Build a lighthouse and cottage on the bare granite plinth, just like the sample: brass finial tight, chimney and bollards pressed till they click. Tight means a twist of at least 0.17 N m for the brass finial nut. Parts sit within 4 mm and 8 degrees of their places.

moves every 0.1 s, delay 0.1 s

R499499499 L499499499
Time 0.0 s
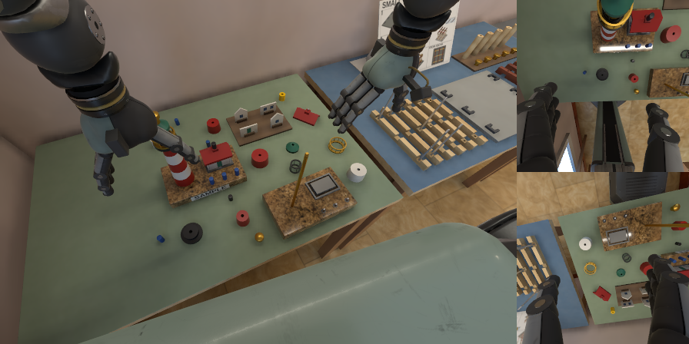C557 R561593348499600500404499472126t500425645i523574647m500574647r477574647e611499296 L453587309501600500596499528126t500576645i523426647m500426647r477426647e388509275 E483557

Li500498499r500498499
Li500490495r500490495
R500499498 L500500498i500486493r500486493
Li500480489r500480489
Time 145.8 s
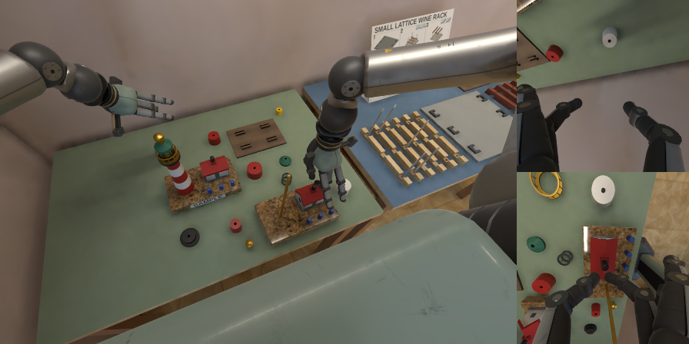C557 R539647338497600491547493412033t500474646i523596635m500526648r477594636e605544327 L411627389506582557400504504062t500540645i523402633m500461647r477405635e382552278 E479557

R461506524493508515500i500507494r500507494
R454511530492506518500r500506495
R452512534492502521500r500505495
R454518534493498520500t500498500m500500499r500504496
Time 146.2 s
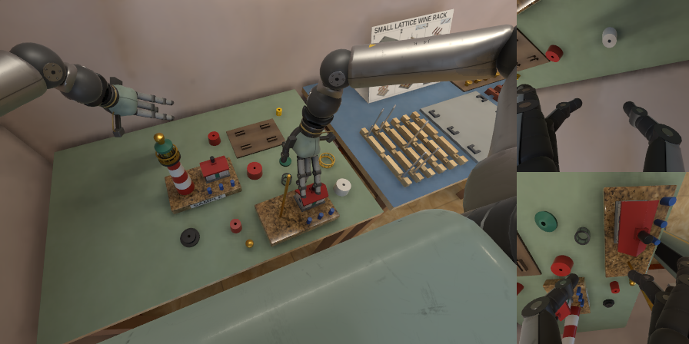C557 R520651351471594481542494409076t500453645i523602629m500546647r477599632e599549331 L411627389506582557400504504062t500540645i523402633m500461647r477405635e382552278 E479557

R458529532494496516500r500504497
R461536528496495513500e454525521
R466536524497496510500e454526516
R474530518498497507500
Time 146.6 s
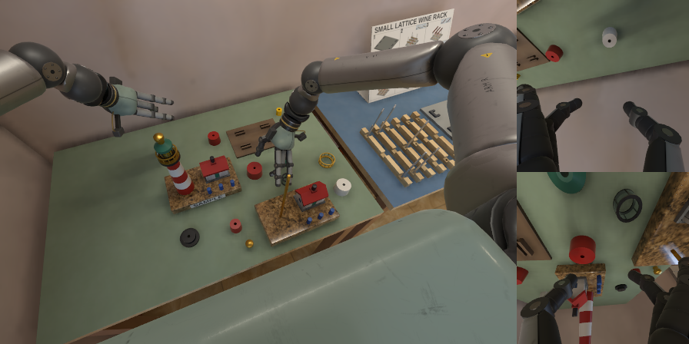C557 R503664364456585471549496413076t500452645i523602629m500545646r477602630e582559339 L411627389506582557400504504062t500540645i523402633m500461647r477405635e382552278 E479557

R484520510499498504500
R492511505500499502500
R497504502
R499501500
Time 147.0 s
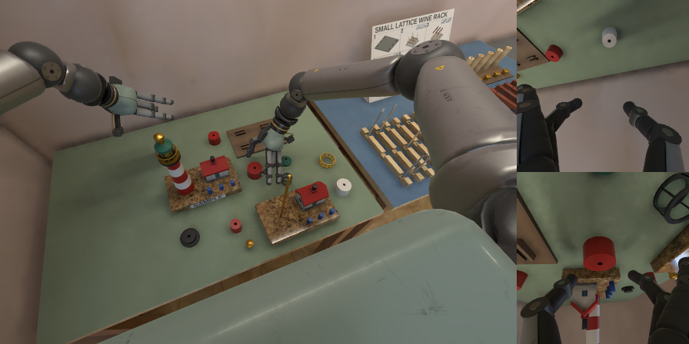C557 R499670367453583469551496414076t500452645i523602629m500545646r477603629e574564340 L411627388506582557400504504062t500540645i523402633m500461647r477405635e382552278 E479557

hold
hold
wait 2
R500504499t500503500m500498501
R500510499i500500501m500495501r500499501
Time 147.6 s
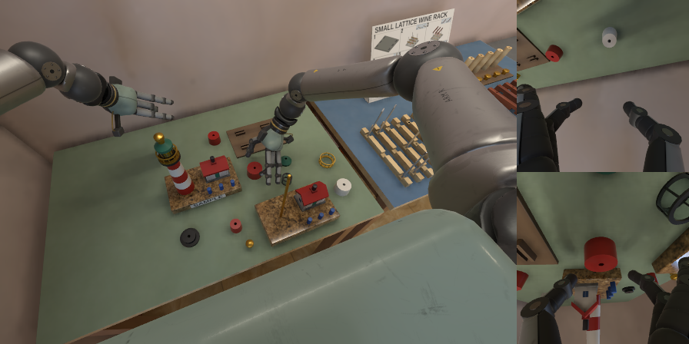C557 R499671368453583469551497414076t500452645i523602629m500545646r477603629e573565340 L411627389506582557400504504062t500540645i523402633m500461647r477405635e382552278 E479557

R499516499t500510499i500497503m500484499r500495504
R499519499t500501500i500500501m500499500r500499500
R500516499t500505499i500499501m500494499r500499500
R500511499t500498500i500501499m500507500r500503498
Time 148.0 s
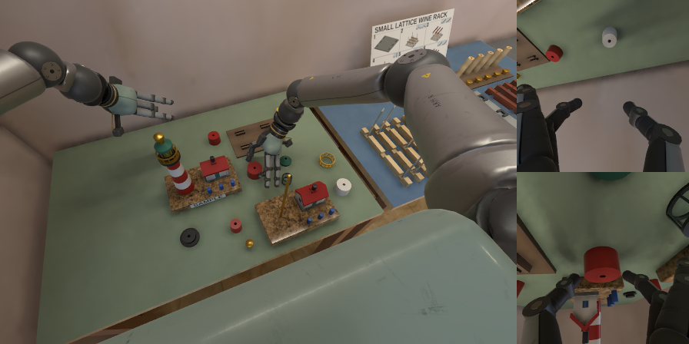C557 R498678368453583469551496414062t500457645i523602630m500537646r477600631e570569340 L411627389506582557400504504062t500540645i523402633m500461647r477405635e382552278 E479557

R500504499i500501499m500505500r500501499
Rr500501499
Ri500503497
Rr500503497
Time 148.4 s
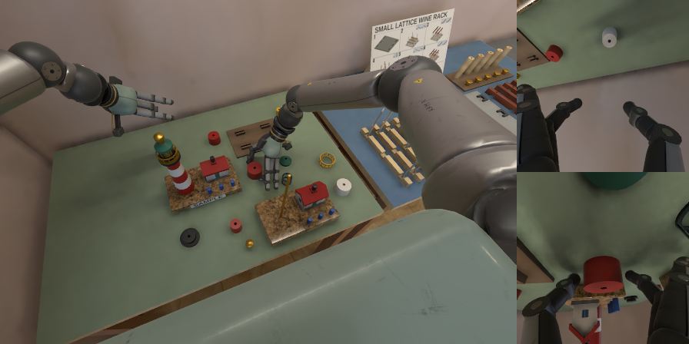C557 R498680368453583469551497414069t500456645i523601631m500542646r477600632e570570340 L411627389506582557400504504062t500540645i523402633m500461647r477405635e382552278 E479557

Rr500504496
Ri500503497r500504496
Rt500504500i500502498m500496500r500503497
R500499499500499500500t500505500m500495500
Rm500495500
Rt500505500m500495500
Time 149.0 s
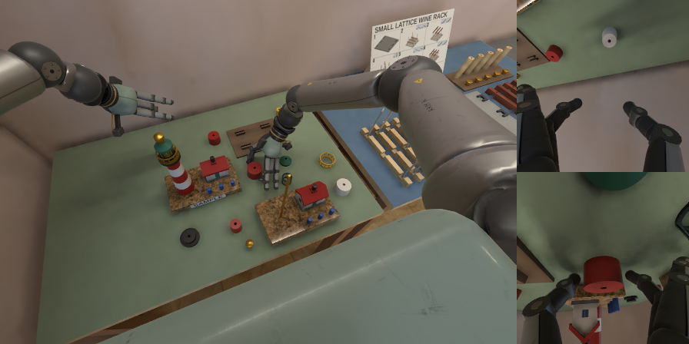C557 R498680368453583469551497414063t500459645i523600632m500540646r477599632e569570340 L411627389506582557400504504062t500540645i523402633m500461647r477405635e382552278 E479557

Rt500505500m500495500
Rt500505500m500495500
Rt500505500m500495500
Rt500505500m500499500
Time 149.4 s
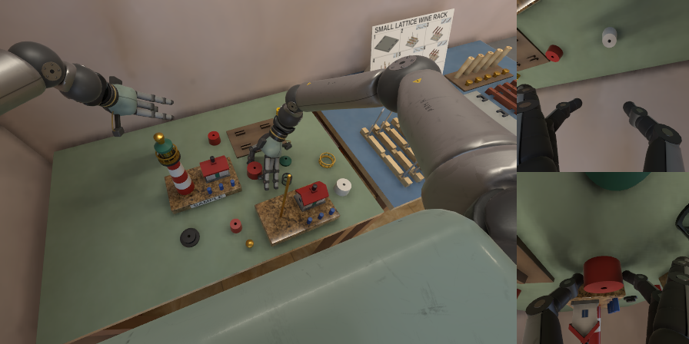C557 R498680368453583469551497414054t500463645i523599632m500535647r477599632e569570340 L411627389506582557400504504062t500540645i523402633m500461647r477405635e382552278 E479557

Rt500505499i500502498m500492499r500503497
Rt500511498i500499501m500482496r500499500
R500495499t500516496i500496503m500473493r500497503
R500489499i500494505r500495504
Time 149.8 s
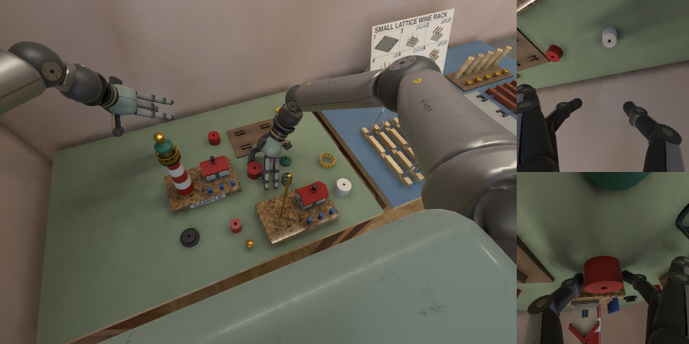C557 R498680368453583469551497414051t500465645i523598634m500533646r477596635e569570340 L411627389506582557400504504062t500540645i523402633m500461647r477405635e382552278 E479557

R501480498500498500500t500518496i500493505m500474493r500495503
R502469495500494500500i500493505r500495503
R503459491500486501500r500495503
R505453485500475500500t500517496i500495503r500493504
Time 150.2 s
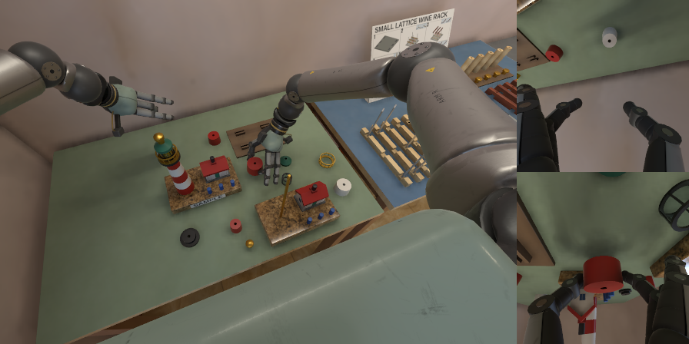C557 R499668366456583464560497420050t500465645i523590639m500533646r477590639e571562341 L411627389506582557400504504062t500540645i523402633m500461647r477405635e382552278 E479557

R507450481500467500500
R507453480500464499500i500496502r500493504e464462506
R508456479500463499500i500496502r500494503e461468503
R507456477499463500500i500496502e461471501
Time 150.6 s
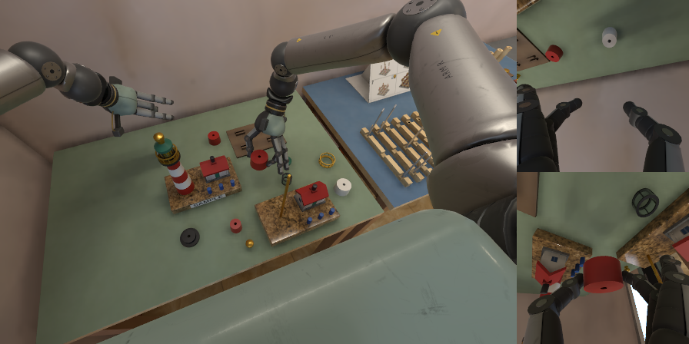C557 R502650359476583450588497453050t500465645i523586641m500533646r477584643e564548343 L411627389506582557400504504062t500540645i523402633m500461647r477405635e382552278 E479557

R508454475499462500500i500496502r500496502e460465497
R509454474500462499500i500496502r500497501
R509451472500462499500
R509448470499463499500i500497501e464446481
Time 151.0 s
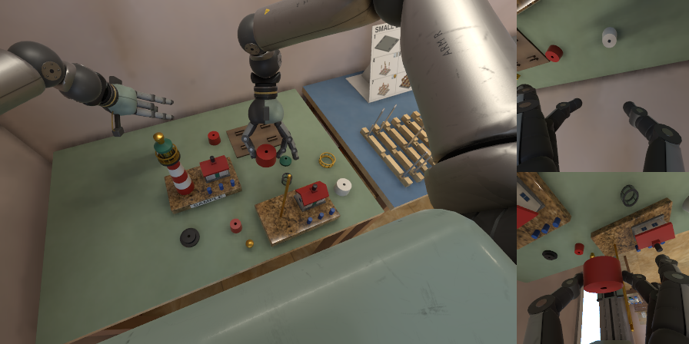C557 R507628348510583445599497514050t500465645i523581644m500533646r477578645e549526340 L412627388506582557400504504062t500540645i523402633m500461647r477405635e383552278 E479557

R510449469499463499500e467445475
R511453470500463499500i500497501
R510461471500463499500
R509471473499463499500
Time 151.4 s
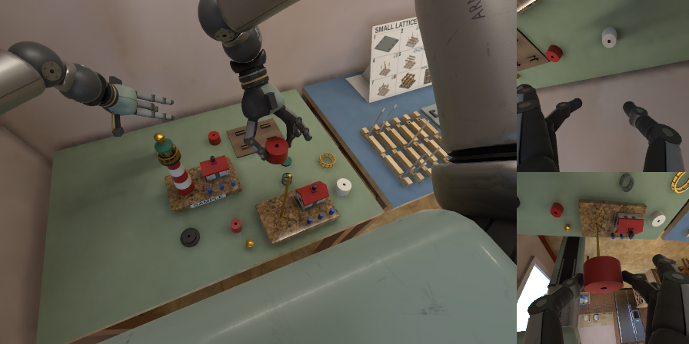C557 R512608336537583459577497563050t500465645i523578645m500533646r477578645e539504329 L412627389506582557400504504062t500540645i523402633m500461647r477405635e383552278 E479557

R508483475499463499500
R508492478500464499500
R508496479500464500500
R507496479500465500500
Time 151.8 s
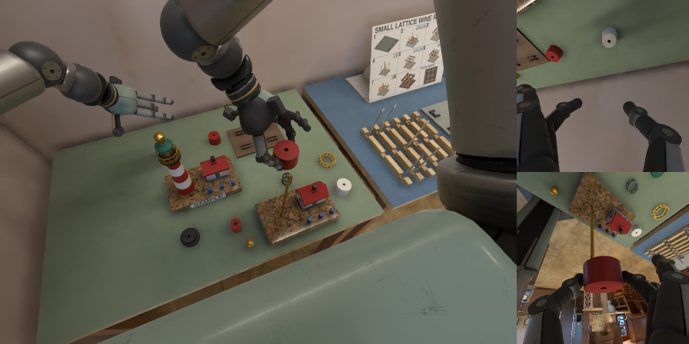C557 R515603327554583484533497594050t500465645i523578645m500533646r477578645e533493319 L412627389506582557400504504062t500540645i523402633m500461647r477405635e383552278 E479557

R506497482500470500500
R505498487500479500500
R504498493499488500500
R502499497
